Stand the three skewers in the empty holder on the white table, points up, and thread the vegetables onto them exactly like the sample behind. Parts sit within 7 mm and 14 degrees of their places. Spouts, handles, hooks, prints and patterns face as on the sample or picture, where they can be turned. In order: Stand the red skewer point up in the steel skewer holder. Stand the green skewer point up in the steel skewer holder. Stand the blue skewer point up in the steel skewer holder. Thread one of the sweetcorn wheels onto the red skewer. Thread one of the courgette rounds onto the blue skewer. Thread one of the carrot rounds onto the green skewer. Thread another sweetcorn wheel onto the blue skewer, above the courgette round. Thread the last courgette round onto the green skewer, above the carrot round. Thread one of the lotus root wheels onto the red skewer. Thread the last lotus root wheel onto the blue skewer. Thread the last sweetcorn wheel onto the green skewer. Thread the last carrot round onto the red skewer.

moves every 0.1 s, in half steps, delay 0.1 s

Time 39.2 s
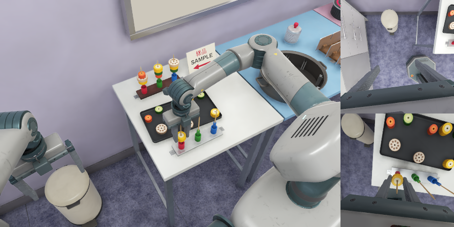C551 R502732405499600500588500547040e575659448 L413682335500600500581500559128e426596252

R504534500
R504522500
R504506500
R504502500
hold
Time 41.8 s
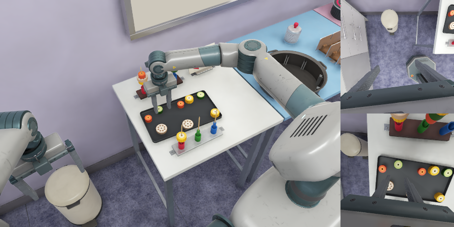C551 R481737449501600499591500541050e566662444 L413682335500600500581500559128e427597252

R482524537
hold
hold
R502498499
hold
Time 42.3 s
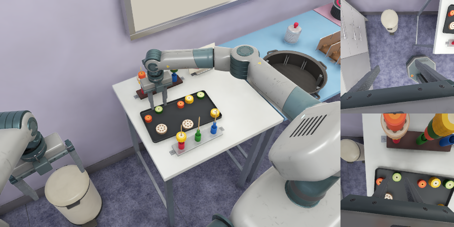C551 R477742457500600500592500539050e561666441 L413682335500600500581500559128e427596252

R504502498500500500500
R504520498
R505540497
R504548498
R504542500
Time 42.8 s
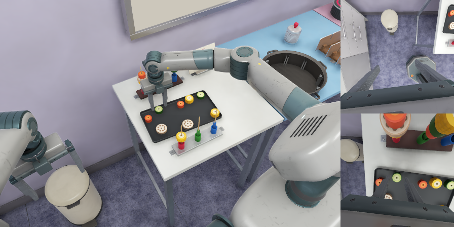C551 R477745457500600500592500539050e561667441 L413682335500600500581500559128e427597252

R503526501
hold
R502500499
R502498499500500500482
hold
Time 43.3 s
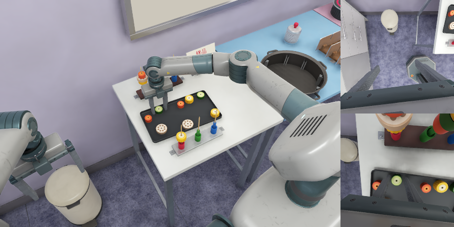C551 R477751457500600500592500539050e560670441 L413682335500600500581500559128e427597252

hold
hold
R504492498
R504462498500500500496
R507426497
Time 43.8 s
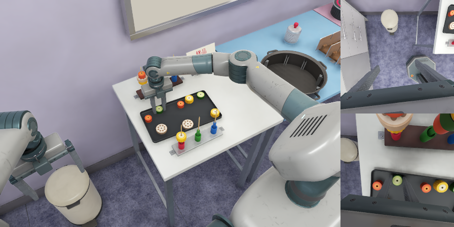C551 R477751457500600500592500540036e560670441 L413682335500600500581500559128e427597252

R514394493500502500500
R527380487500504500500
R543378479500508500500e541428520 Le495500509
R558384472500508500500
R574396460497508499500
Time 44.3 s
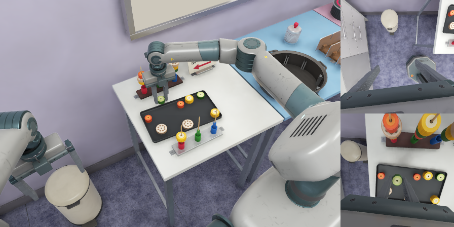C551 R481729455500600501593500537036e565659444 L413682335500600500581500559128e427597252

R588410453497508499500
R599426448497508499500
R606440444499510498500
R612452442497510499500
R617462439497508499500
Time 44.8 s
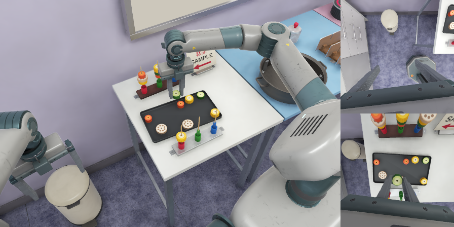C551 R500712445499600501595500531036e583648449 L413682335500600500581500559128e426597252

R619472438497508499500
R620480436499508498500
R620486436499510498500e593490504
R618492437e591492501
R610496443496506497500e590494499
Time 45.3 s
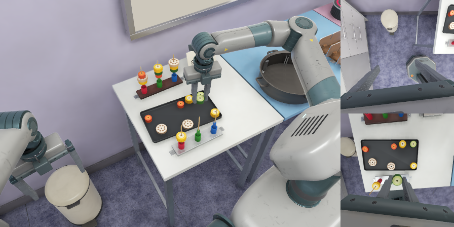C551 R524707432499600501597501525036e605645452 L413682335500600500581500559128e426597252

R594498451496504497500
R564500467
hold
hold
hold
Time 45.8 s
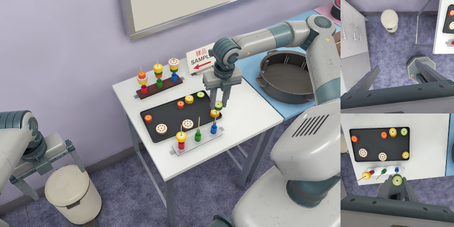C551 R539707424500600500597500523036e619644451 L413682335500600500581500559128e426597252

hold
hold
R501510497
R498522496
R498534496
R498544496501500502500
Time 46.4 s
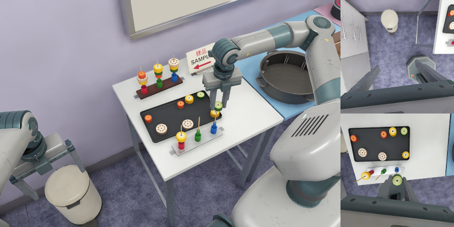C551 R538708424500600500597500523036e618645451 L413682335500600500581500559128e426597252

R499562498
R502584499
R504600503
R504604503
R504590503
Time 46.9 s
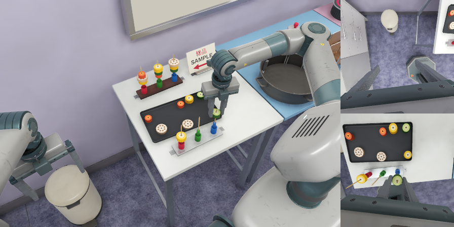C551 R537720424500600500597500523036e618652452 L413682335500600500581500559128e426597252

R504570500
hold
R504520498
Re496498500
hold
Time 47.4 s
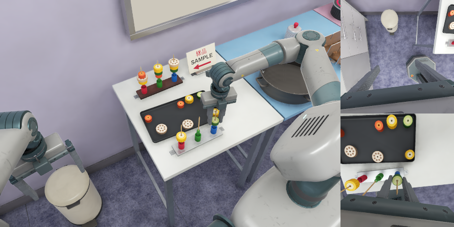C551 R538732425500600500597500523036e618659452 L413682335500600500581500559128e426597252

hold
hold
hold
R502506499500500500515
hold
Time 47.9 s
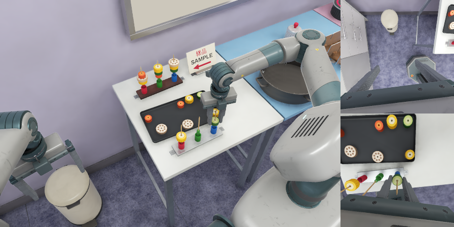C551 R538732425500600500597500523036e618658452 L413682335500600500581500559128e426597252

hold
hold
R495492518
R481486553
R460486588500508500500
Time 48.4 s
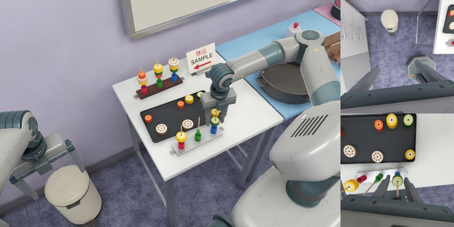C551 R537733425500600500597500523051e618659452 L413682335500600500581500559128e426597252

R435494605500520500500
R416504607500532500494
R400512601501540502500e410504501
R396520597503542501500
R395528595503544501500
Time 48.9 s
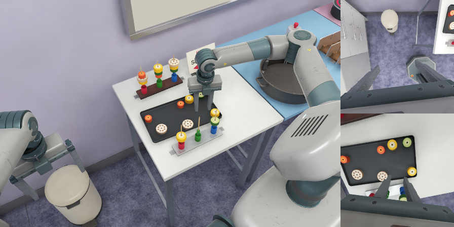C551 R524732445500600499600500508045e608659453 L413682335500600500581500559128e426597252

R403540589503540501500
R416550580503534501500
R439544558504524503500
R465530534
hold
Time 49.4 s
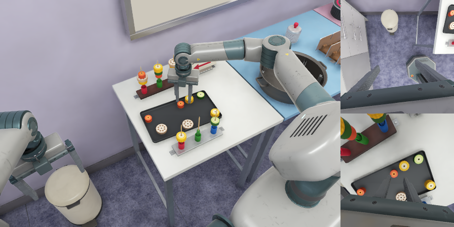C551 R505741463501600499598499482045e588663451 L413682335500600500581500559128e426597252

hold
hold
hold
hold
hold
hold
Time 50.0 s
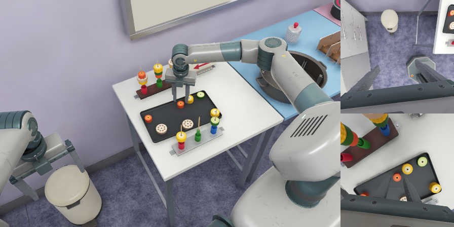C551 R503742465500600500598500480045e587664450 L413682335500600500581500559128e426597252

R502498499
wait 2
R502520499
R504538498
R505550497
R504542498
R502526499500500500500
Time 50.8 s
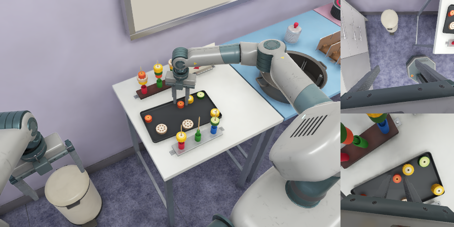C551 R503747464500600500598500480045e587667450 L413682335500600500581500559128e426597252

hold
hold
R504498498500500500460
R504498498500500500460
R504498498500500500464
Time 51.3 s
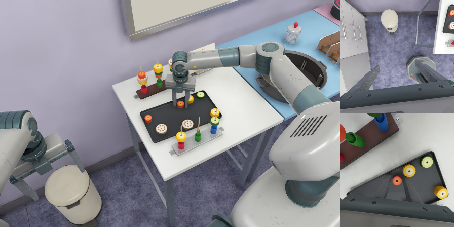C551 R503751464500600500598500480036e586669450 L413682335500600500581500559128e426597252

hold
R502492499
R502458499
R503418496500498500500
R506382486500490500500
R512366474500480500500
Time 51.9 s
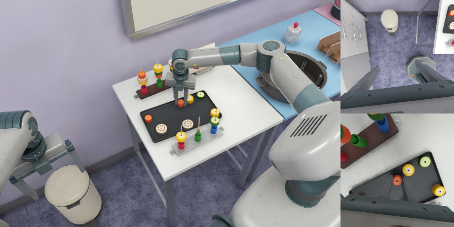C551 R503746464500600500598500480031e587666450 L413682335500600500581500559128e426597252

R519366456500472500500
R524372440498468501500
R531388416497468499500e528438502
R538404400497466499500
R544424384499466498500
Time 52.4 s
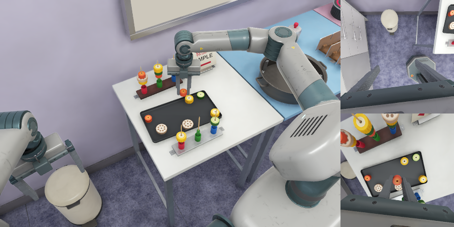C551 R506719455499600501600501498031e592653451 L413682335500600500581500559128e426597252

R546444374499466498500
R548462368499466498500
R549474366497468499500
R546486374497474499500
R542494389497480499500e496488497
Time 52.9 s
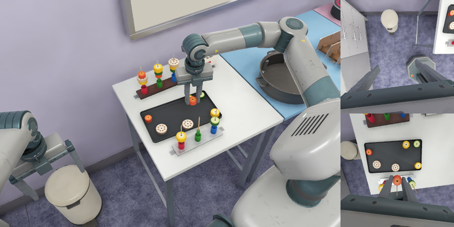C551 R515707429499600501597500522031e597645451 L413682335500600500581500559128e426596252

R529498426
R517500461
hold
hold
hold
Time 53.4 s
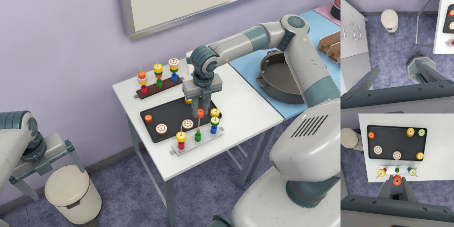C551 R520706415500600500595500531031e597643451 L413682335500600500581500559128e426597252

hold
R499510498
R497522499
R497534499
R500544500
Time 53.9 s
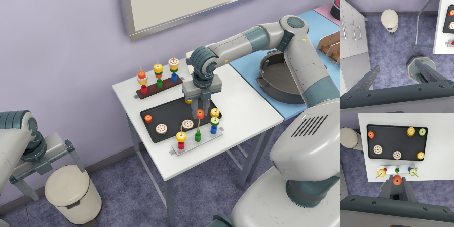C551 R520708415500600500595500531031e597644451 L413682335500600500581500559128e426597252

R502560499
R504590500
R504612500
R505622502
R505620502
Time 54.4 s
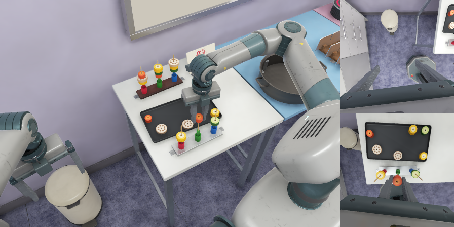C551 R519716415499600501595501531031e596650452 L413682334500600500581500559128e426597253

R505606502
R505584502
R504566500
R504540500
R504522500
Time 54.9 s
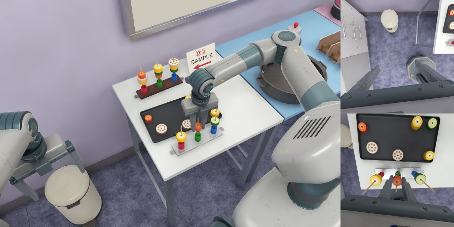C551 R519730415499600500595501531030e596659452 L413682334500600500581500559128e426597253

R504516500
R504514500
hold
hold
hold
R502508499
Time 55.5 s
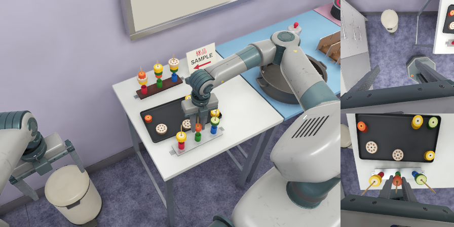C551 R519731415499600500595501531030e596659452 L413682335500600500581500559128e426597252

R502500499500500500512
R499500498
Re498492501
hold
R504490498
R509470500
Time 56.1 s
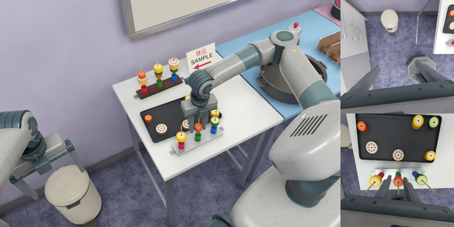C551 R519731415499600500595501531042e595658452 L413682335500600500581500559128e426597252

R512450501499500498500
R510452502
hold
hold
hold
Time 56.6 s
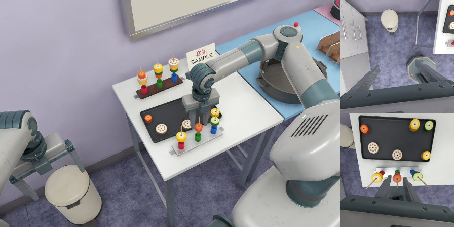C551 R520724415500600500595500531042e596654452 L413682335500600500581500559128e426597252

hold
R502498499500500500472
hold
hold
hold
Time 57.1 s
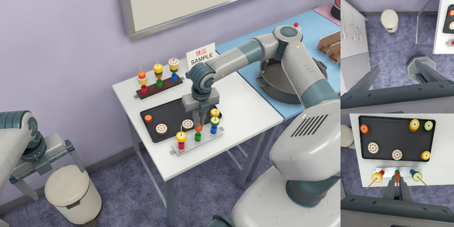C551 R520724415500600500595500531014e596654452 L413682335500600500581500559128e426597252

hold
hold
R504514500
R504526500
R504542500
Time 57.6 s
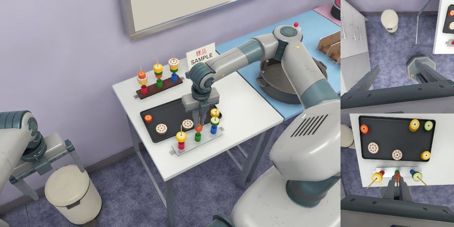C551 R520724415500600500595500531014e596654452 L413682335500600500581500559128e426597252

R504546498
R506554499
R506558499
R505536502
R504512500
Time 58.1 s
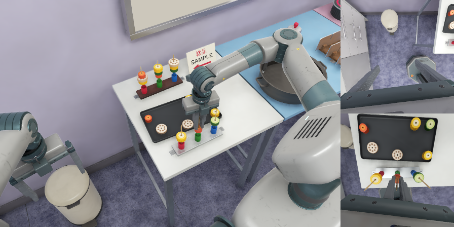C551 R520728415499600501595500531015e596657452 L413682334500600500581500559128e426597253

R506506499
R506504499
hold
hold
hold
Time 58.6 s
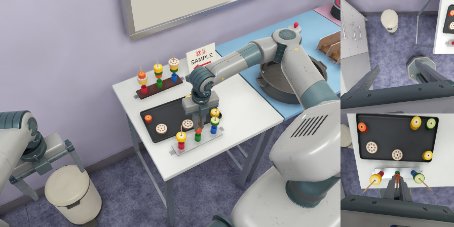C551 R520728415500600500595500531015e596657452 L413682335500600500581500559128e426597252

hold
R504496498500500500516
R503488505
R494480534
R485478570
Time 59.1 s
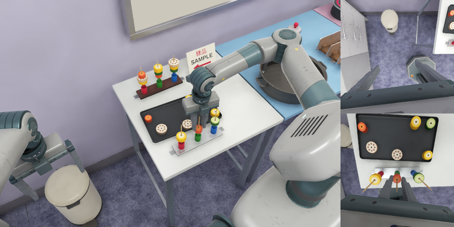C551 R520728415500600500595500531031e597657452 L413682335500600500581500559128e426597252

R480488601500498500500
R482500620500496500524e512498501
R486512629500494500500
R490520631501494502500
R492528630503494501500
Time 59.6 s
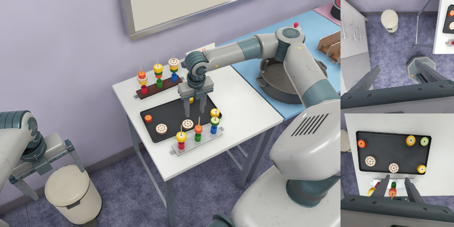C551 R516726435500600499595500532055e599656452 L413682335500600500581500559128e426596252

R493534630503492501500
R492544626503492501500
R493554619503492501500
R492560604503494501500
R495562582
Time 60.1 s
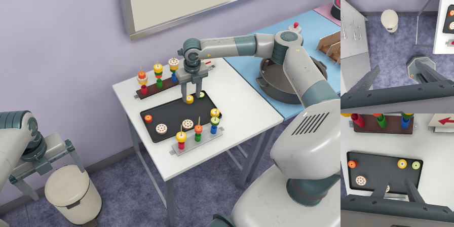C551 R514734461500600499593500537055e599660452 L413682335500600500581500559128e426596252

R498544552
R498524523
hold
hold
hold
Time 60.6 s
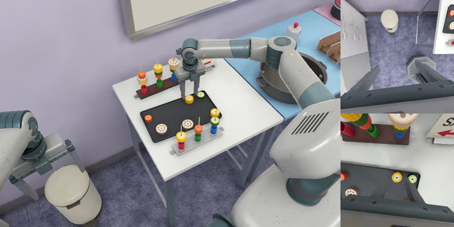C551 R513742473500600500592500539055e595665452 L413682335500600500581500559128e426596252

hold
R504520498
R505540497
R505550497
R504542498
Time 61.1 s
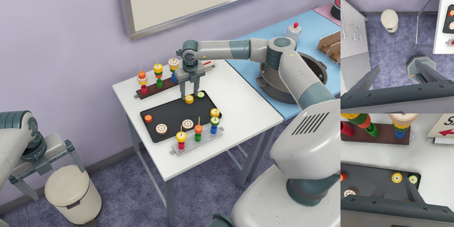C551 R513745472500600500592500539055e595666452 L413682335500600500581500559128e426596252

R502526499
R502512499
hold
R502498499500500500460
R502498499500500500460
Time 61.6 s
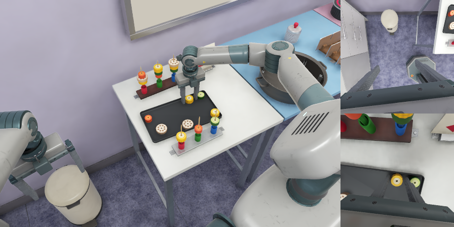C551 R513751472500600500592500539055e595669451 L413682335500600500581500559128e426596252

R502498499500500500460
R502498499500500500490
R502492499500500500490
R504458498500500500490
R505418496
R509380487
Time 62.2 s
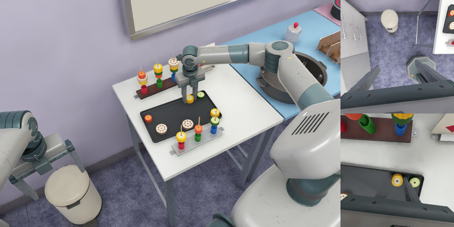C551 R513749472500600500592500539041e595669451 L413682335500600500581500559128e426596252

R517364474
R525364455
R535372439
R543388419
R553406402e551450500
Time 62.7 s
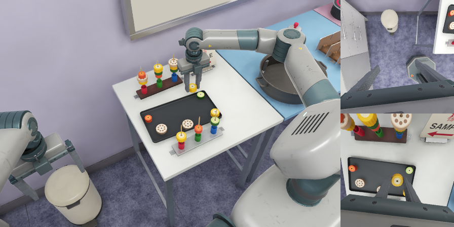C551 R517724466500600501592500539041e601656453 L413682335500600500581500559128e426596252

R559426387e553462499
R565442378e555470498
R570460373497498499500e552480497
R569476371e547484497
R565488380
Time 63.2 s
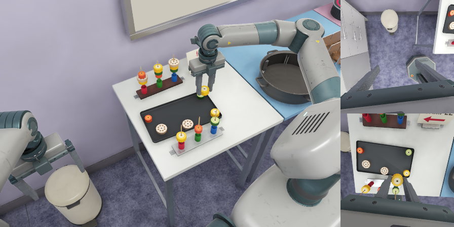C551 R528708444499600501592500539041e613647452 L413682335500600500581500559128e426596252

R555494394
R539498428
R521500461
hold
hold
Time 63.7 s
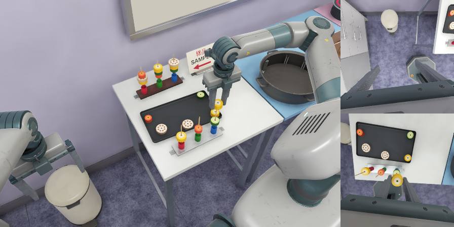C551 R538706425500600501592500540041e619646452 L413682335500600500581500559128e426596252

hold
hold
R498510496
R498522496
R498534496
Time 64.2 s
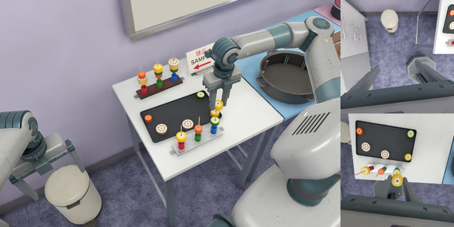C551 R538707425500600500592500539041e618646452 L413682335500600500581500559128e426596252

R499542498
R500558500
R504586498
R504608500e499558503
R504614500e499556503
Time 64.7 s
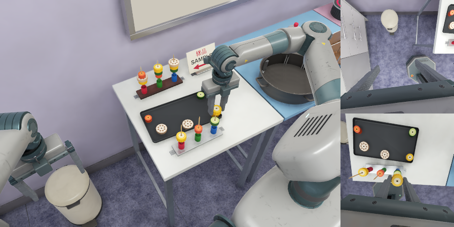C551 R537715424500600501592500539041e618650452 L413682334500600500581500559128e426596253

R505598502e500550500
R504576500
R504556500
R504544498
R504522498
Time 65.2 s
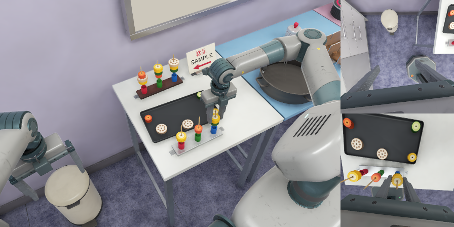C551 R537728425500600500592500539041e618657452 L413682335500600500581500559128e426596253

R504506498
R504500500
hold
R505500497
hold
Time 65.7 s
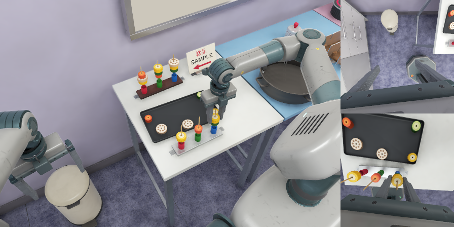C551 R537728425500600500592500539041e618658452 L413682335500600500581500559128e426596253

hold
hold
R502500499500500500514
hold
R502500499
